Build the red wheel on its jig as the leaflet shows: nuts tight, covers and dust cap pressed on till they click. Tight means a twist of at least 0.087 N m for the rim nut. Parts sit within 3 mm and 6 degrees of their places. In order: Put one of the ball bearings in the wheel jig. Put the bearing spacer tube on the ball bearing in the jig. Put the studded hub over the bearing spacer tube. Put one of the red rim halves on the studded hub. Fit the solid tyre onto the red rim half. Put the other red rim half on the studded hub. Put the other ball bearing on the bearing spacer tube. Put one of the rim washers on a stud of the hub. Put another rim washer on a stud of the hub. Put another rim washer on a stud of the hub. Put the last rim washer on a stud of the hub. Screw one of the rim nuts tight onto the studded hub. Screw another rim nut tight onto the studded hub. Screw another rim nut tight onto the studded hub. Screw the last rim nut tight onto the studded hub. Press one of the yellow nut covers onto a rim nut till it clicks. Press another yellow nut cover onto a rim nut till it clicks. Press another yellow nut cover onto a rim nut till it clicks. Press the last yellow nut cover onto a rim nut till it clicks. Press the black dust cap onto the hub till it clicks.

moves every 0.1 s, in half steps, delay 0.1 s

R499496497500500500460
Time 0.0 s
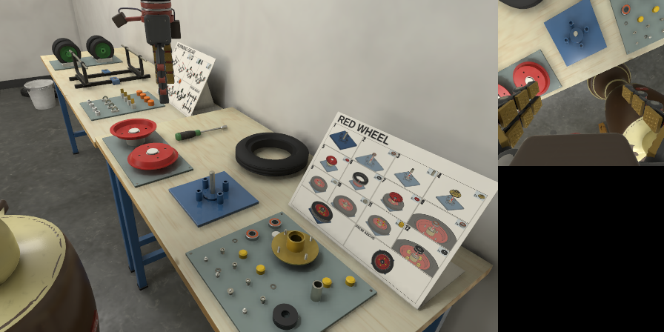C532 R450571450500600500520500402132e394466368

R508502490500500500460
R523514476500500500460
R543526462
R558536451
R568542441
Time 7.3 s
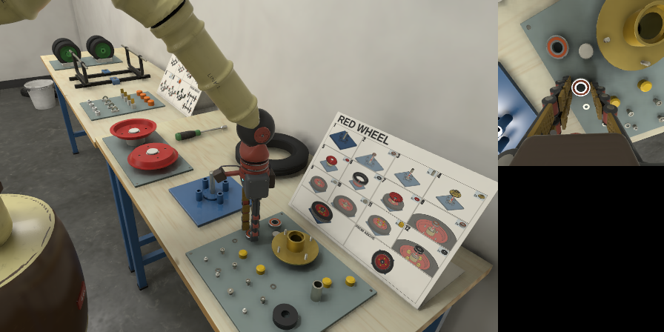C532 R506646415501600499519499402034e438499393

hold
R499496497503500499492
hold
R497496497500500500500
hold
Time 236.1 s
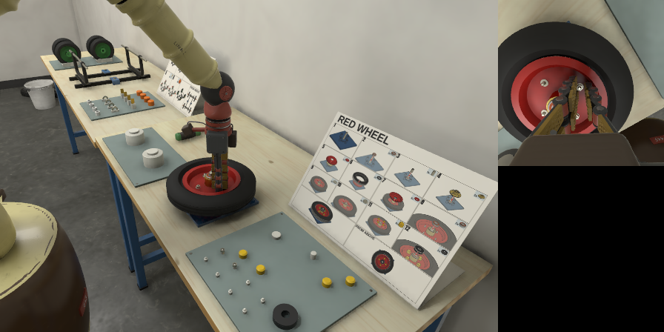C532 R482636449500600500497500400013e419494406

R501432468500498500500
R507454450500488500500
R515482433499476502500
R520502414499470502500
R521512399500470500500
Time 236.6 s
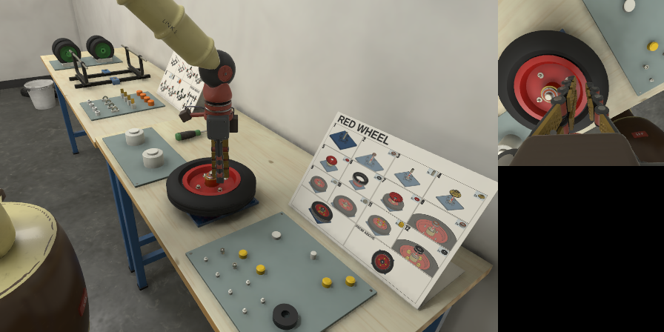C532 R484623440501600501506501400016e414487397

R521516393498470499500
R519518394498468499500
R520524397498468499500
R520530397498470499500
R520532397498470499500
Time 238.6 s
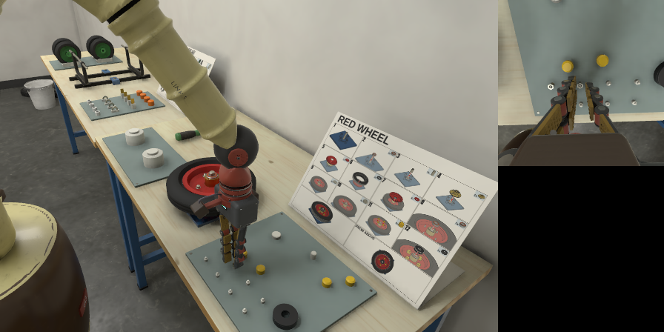C532 R496644388500600500557500418016e429495378

hold
R499502497
hold
R496498499500500500484
hold
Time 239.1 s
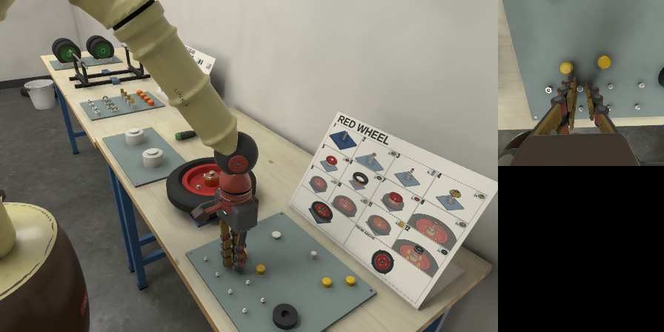C532 R496647388501600500557500418016e430496378

hold
R499496497
hold
hold
hold
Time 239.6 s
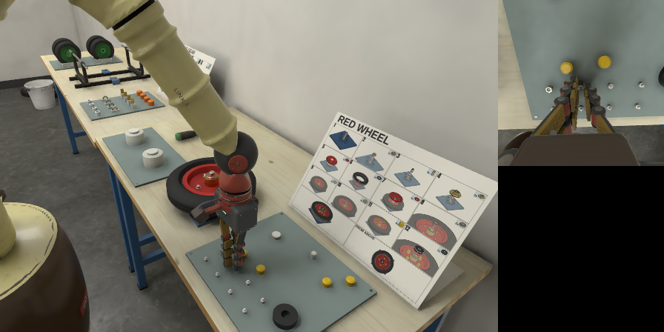C532 R496647388500600500557500418008e430496378

hold
hold
hold
hold
hold
R499472502
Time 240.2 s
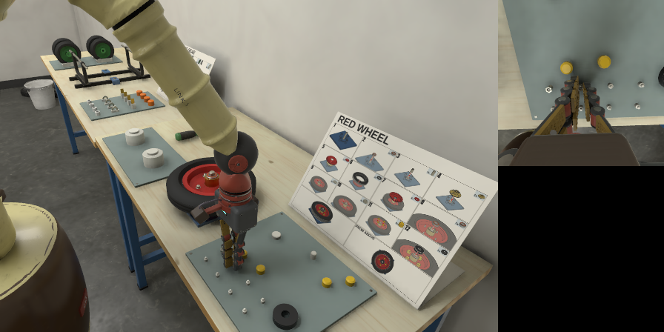C532 R496647388500600500557500418007e430496378

R497448508
R494438521500494500500
R492446535500484500500
R493458549500474500500
R493466555500466500500
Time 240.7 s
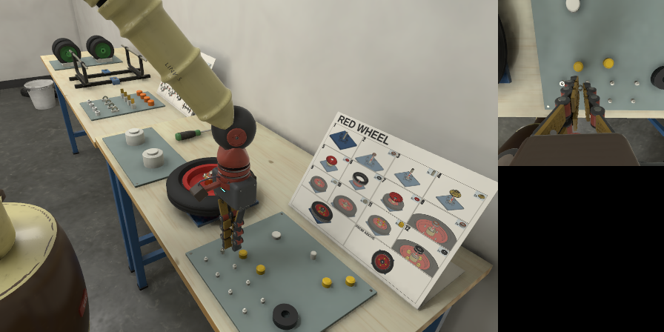C532 R495635394501600500563499422007e424491379

R490470562500462500500
R490468569502460501500
R489470573502460501500
R489474573502462501500
R487480572502462501500
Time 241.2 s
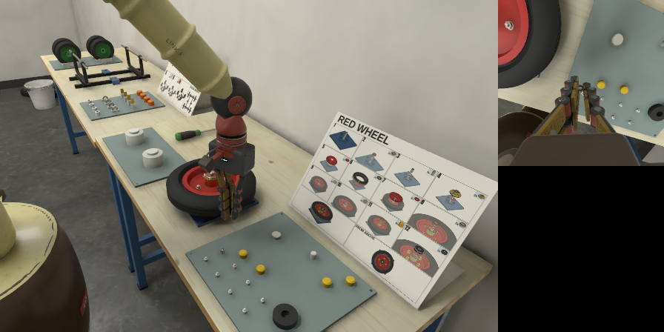C532 R493628412501600500586499449007e419488386

R487484572502462501500
R489488573502462501500
R489490573502462501500
R487492572502460501500
R489492573502460501500
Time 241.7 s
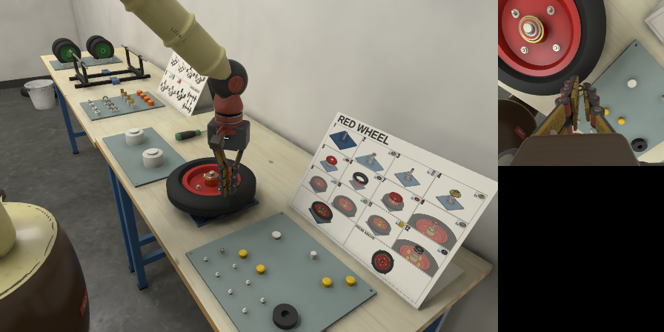C532 R490625432500600500598500482007e417489394

R490492571500462500500
R490492571501462498500
R487490572503462499500
R488490570502462501500
R490494558502462501500
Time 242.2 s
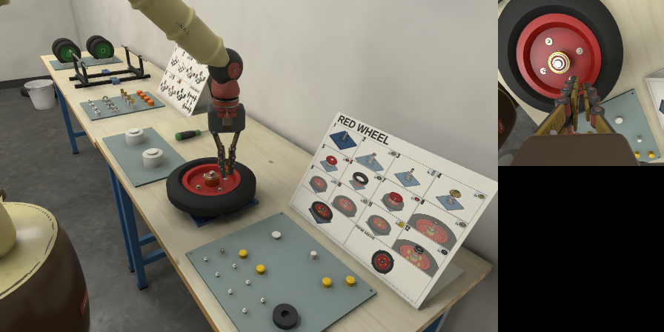C532 R487623452501600500598499518007e417491403

R493498549502462501500
R492512542502474501500
R493526538502486501500
R494540523
R497540509501498498500
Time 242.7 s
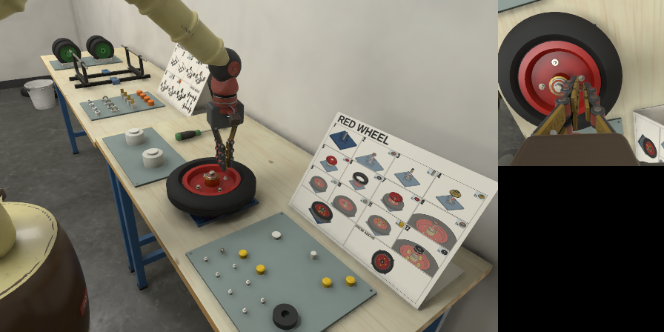C532 R485627465500600500591500541007e419495411

R498524499
hold
hold
hold
R499504496
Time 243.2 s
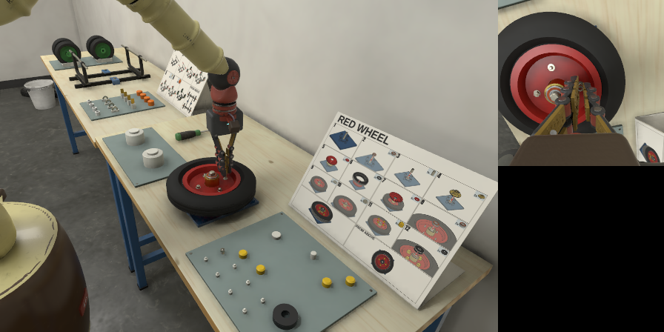C532 R485632465500600500591499541007e421498413

R499508496500498500500
R499510496
R499508497
R499508497
R499506497
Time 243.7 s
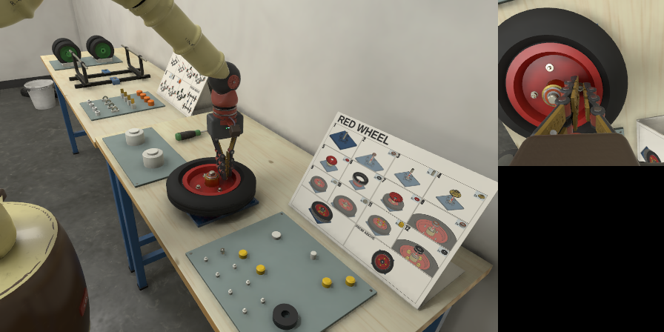C532 R485635465500600500591500542007e422499414

R499504497
hold
hold
R499500497500516500500
R499500497502528501515
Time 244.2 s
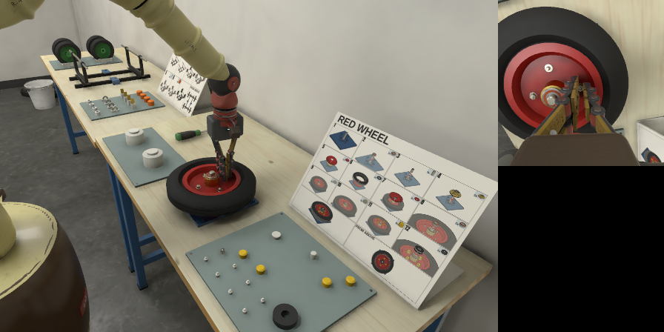C532 R486636465500600500591499541007e422500414

R499500497502522501505
R499500497500510500500
hold
hold
hold
